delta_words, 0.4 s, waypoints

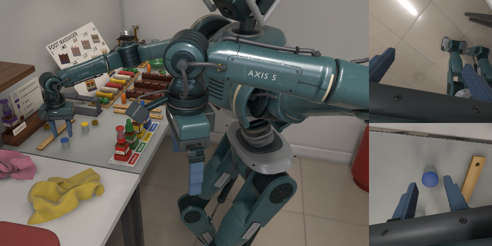R -446 687 1007, 1 100 0, -100 1 -7, 43. L 5 380 458, 0 100 0, -25 0 97, 110. Base. Camera 753, 0 53 85, 100 -1 0

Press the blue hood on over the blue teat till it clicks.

R right 1 down 35 tipaway 0 L right 0 B500500500
